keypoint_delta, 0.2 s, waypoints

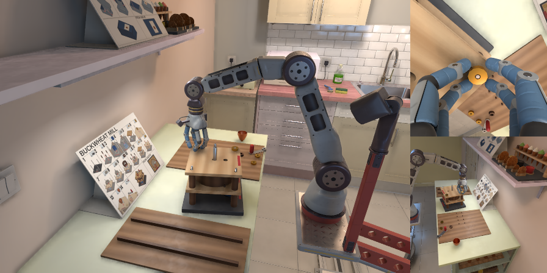R -31 550 1067, 0 100 0, -61 0 79, 20, tips 18 -18 147, 18 18 147, -18 18 147, -18 -18 147. Base. Camera 746, 1 43 90, 100 -1 0

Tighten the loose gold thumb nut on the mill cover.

R500500500509500519491500481t500500500i500500500m500500500r500500500 B500500500
